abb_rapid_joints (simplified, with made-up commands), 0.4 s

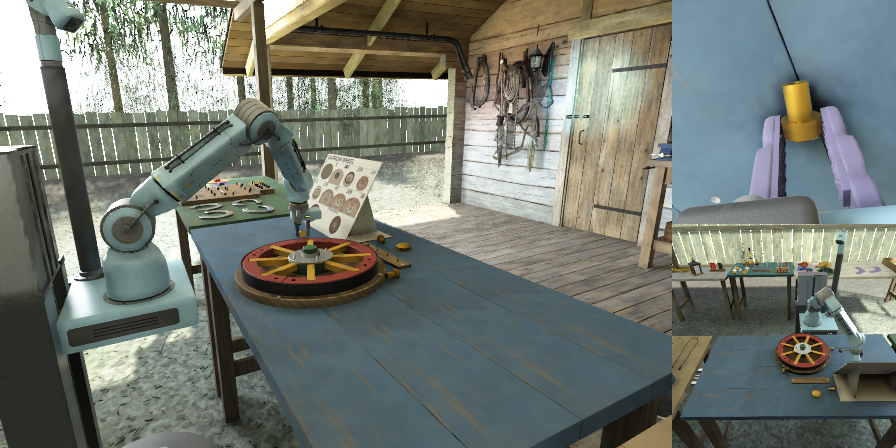R joints 3 50 37 96 -44 46 -46, 579 221 19, 3 16 -99, 98 -18 0, 25. Torso joints 510. Base. Camera 99 -1087 413, 42 87 -25, 90 -44 -3
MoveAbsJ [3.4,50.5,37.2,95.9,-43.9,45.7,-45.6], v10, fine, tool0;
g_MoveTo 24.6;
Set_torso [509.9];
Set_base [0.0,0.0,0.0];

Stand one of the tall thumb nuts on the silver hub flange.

MoveAbsJ [3.6,49.9,37.5,95.9,-43.7,46.3,-45.9], v20, fine, tool0;
g_MoveTo 0.0;
